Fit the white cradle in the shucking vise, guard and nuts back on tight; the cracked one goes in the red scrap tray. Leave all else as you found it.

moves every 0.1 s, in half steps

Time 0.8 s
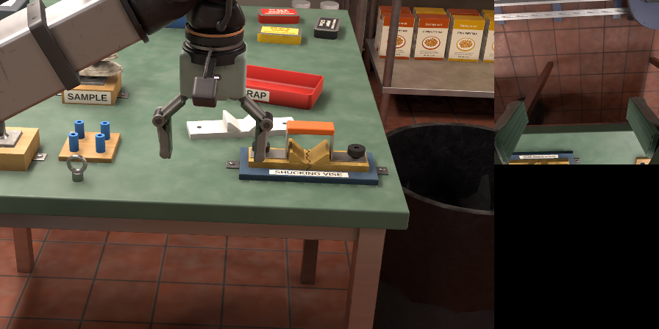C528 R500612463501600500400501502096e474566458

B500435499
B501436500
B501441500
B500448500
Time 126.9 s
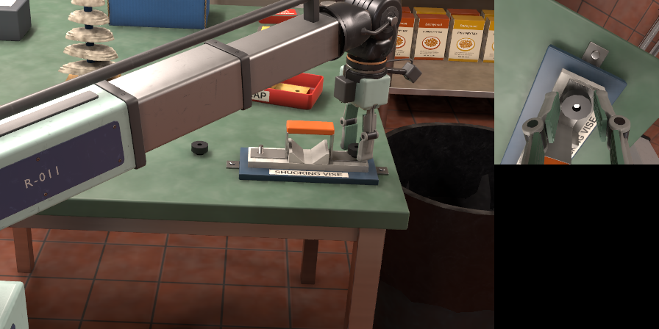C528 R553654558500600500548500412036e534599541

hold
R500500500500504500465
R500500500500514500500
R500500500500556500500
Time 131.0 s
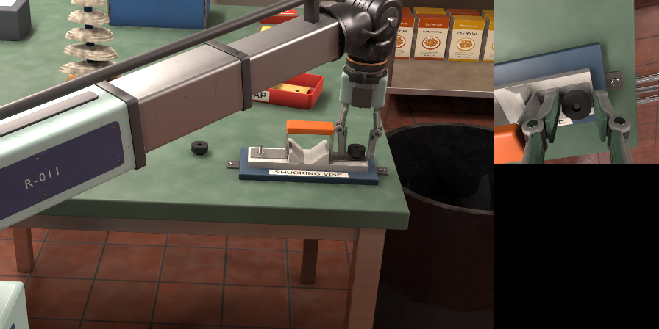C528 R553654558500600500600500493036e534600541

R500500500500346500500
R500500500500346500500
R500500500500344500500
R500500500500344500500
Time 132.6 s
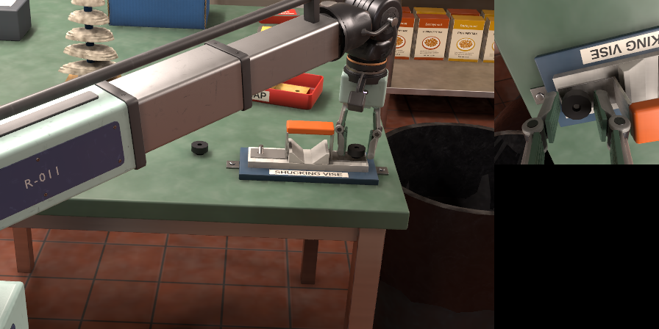C528 R553654558500600500402500520036e535600541

hold
hold
R500500500500504500465
R500500500500514500500
R500500500500554500500
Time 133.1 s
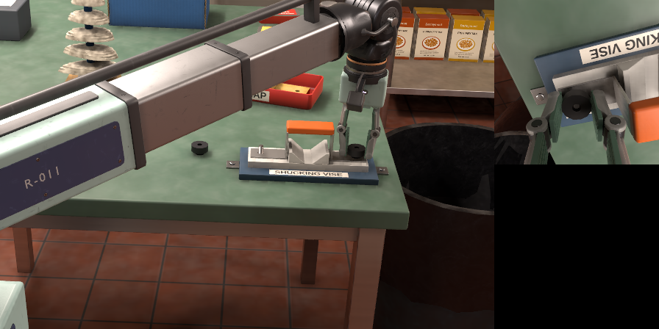C528 R553654558500600500403500524029e535600541

R500500500500596500500
R500500500500630500500
R500500500500644500500
R500500500500650500500
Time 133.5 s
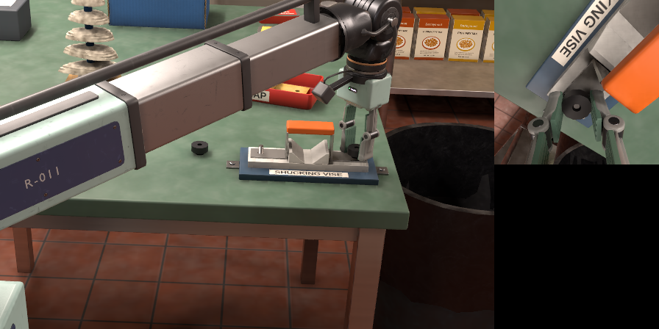C528 R553654558500600500442500581028e535600541

R500500500500652500500
R500500500500652500500
R500500500500650500500
R500500500500650500500
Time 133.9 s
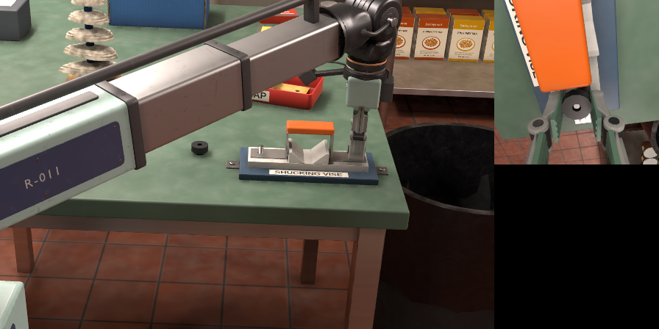C528 R553654558500600500524500597028e534600541

R500500500500650500500
R500500500500652500500
R500500500500652500500
R500500500500654500500
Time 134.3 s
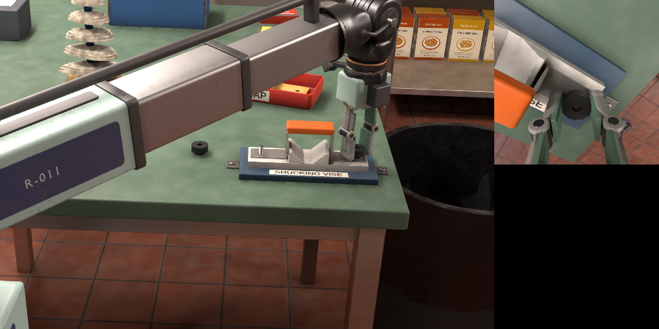C528 R553654558500600500588500547027e534600541

R500498500500648500500
R500498500500610500500
R500498500500564500500
hold
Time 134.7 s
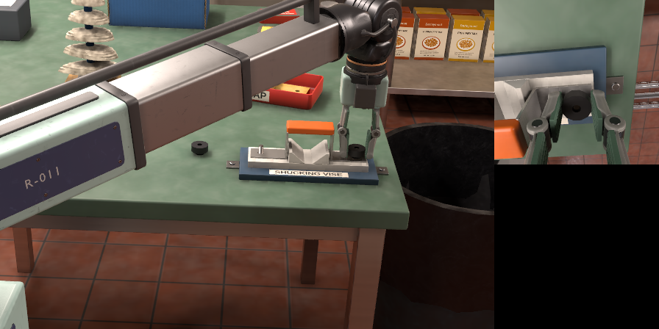C528 R553654558500600500600500493029e534600541

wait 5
R500496500
hold
hold
R500496500500530500500
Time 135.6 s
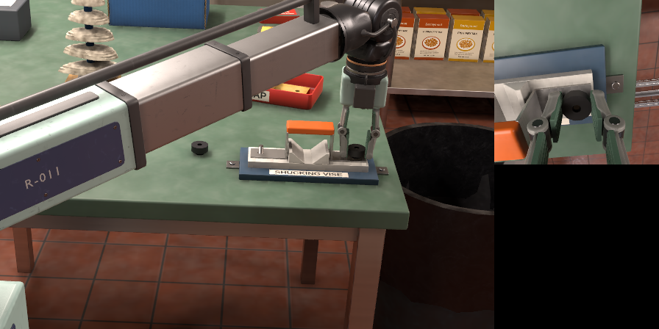C528 R553654558500600500600500491029e534600541

R500496500500554500500
R500496500500554500500
R500496497500534500500
hold
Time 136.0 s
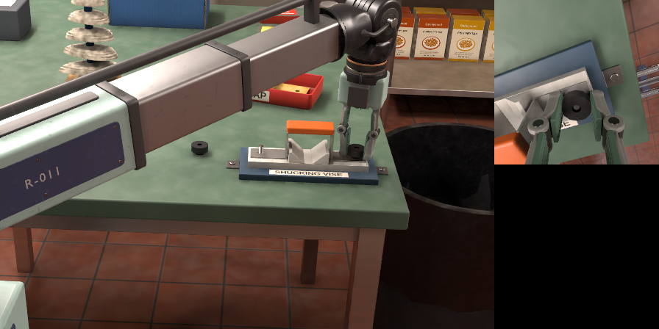C528 R553654558500600500594500466027e534600541

R500496500
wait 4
R500494500
hold
hold
R500494500500500500510
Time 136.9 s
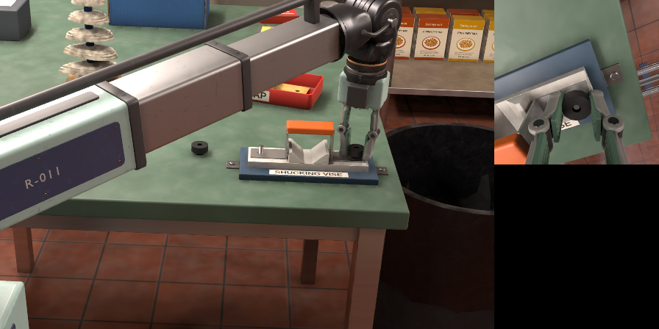C528 R553654558500600500594500465027e535600541

R500494500500500500509
hold
hold
R500488500500498500500
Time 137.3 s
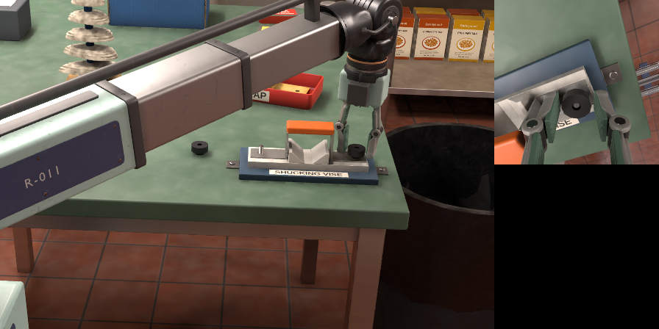C528 R553653558500600500594500465036e535599541

R499462499500494500500
R494430500500474500500
R486402502500440500500
R466390506500410500500
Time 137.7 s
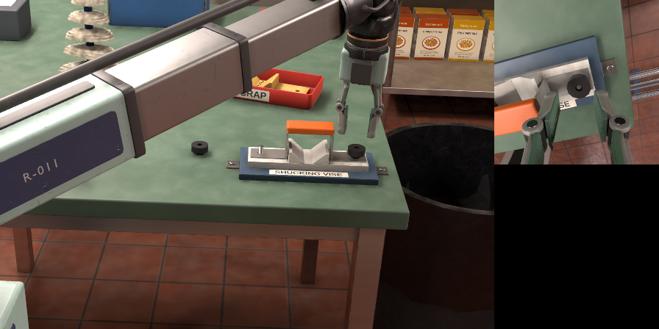C528 R552642558500600500599500484036e534591541

R440394511500392500500
R411414514500384500500
R390438517500382500500
R378464519500382500500
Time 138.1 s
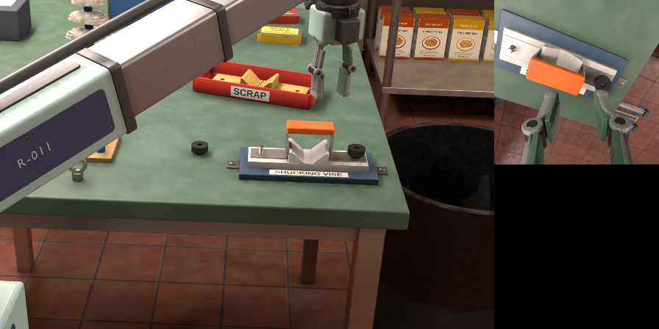C528 R538628560500600500588500547036e523578543

R370484522500384500500
R368494523500384500500
R367498522500384500500
R367504522499384501500
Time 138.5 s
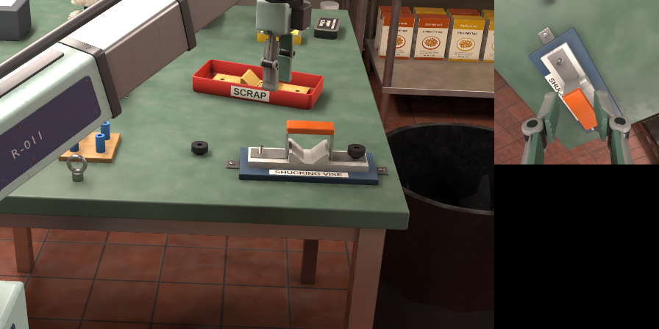C528 R516626564501600500540500591036e503576545

R367512522499384501500
R374530521499382501500
R384552520501382501500
R404578515501384501500
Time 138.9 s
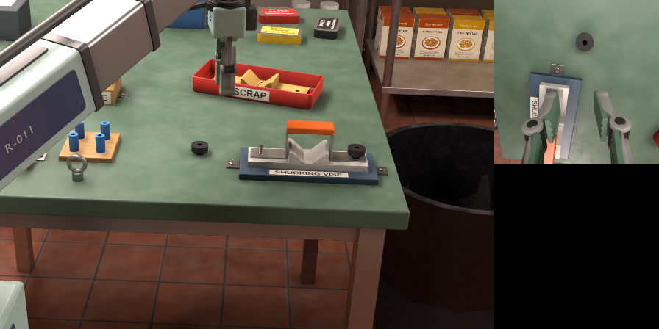C528 R495632567500600500474500597036e484580547

R428600513501386501500
R454604509500396500500
R476594506500412500500
R489568502500438500500
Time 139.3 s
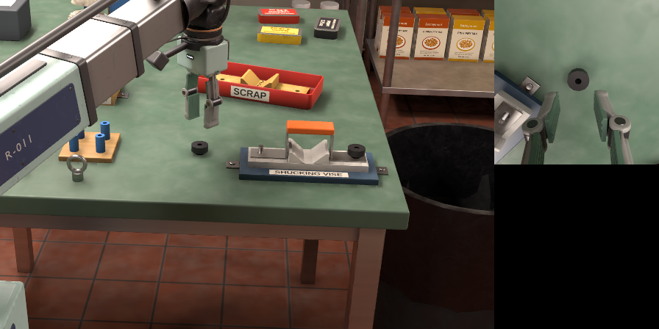C528 R487648569500600500426500567036e475594547

R496538501500464500500
hold
hold
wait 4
R499502499
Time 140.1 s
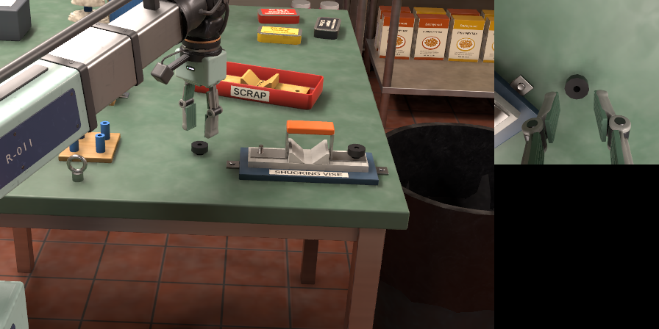C528 R487651569500600500419500559036e475598547

R499504499
hold
hold
hold
R501520501500500500520
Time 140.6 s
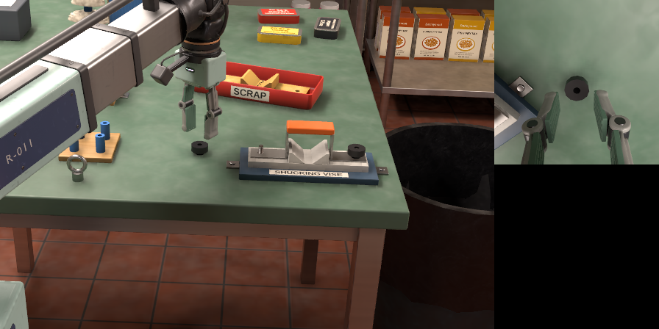C528 R487652569500600500419500559036e474599547

R501540501
R501550501
R500546500
R500530500
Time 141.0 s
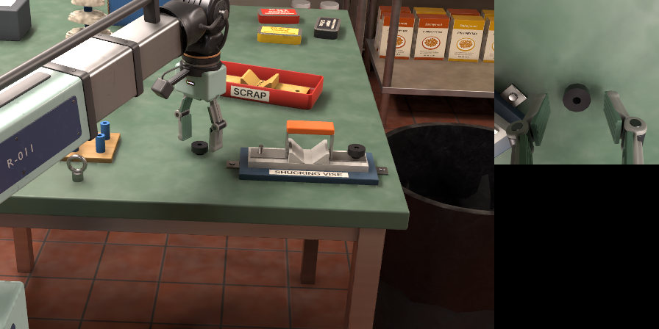C528 R487659569500600500419500559056e475604547

R500516500
hold
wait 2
R500500500500500500460
R500500500500500500460
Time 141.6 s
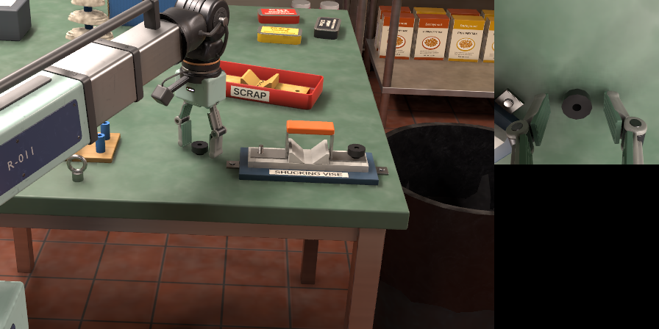C528 R487661569500600500419500559056e475606547

R500500500500500500460
hold
R500500500500500500460
R500500500500500500490
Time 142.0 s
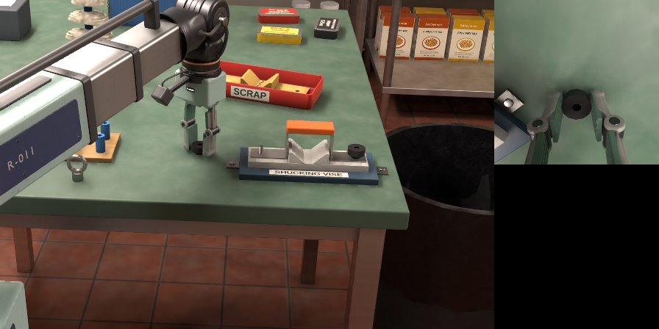C528 R487661569500600500419500559028e475606547

R500500500500500500490
R500500500500500500490
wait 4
R500482500500466500500
R501464499500428500500
R504448499500394500500
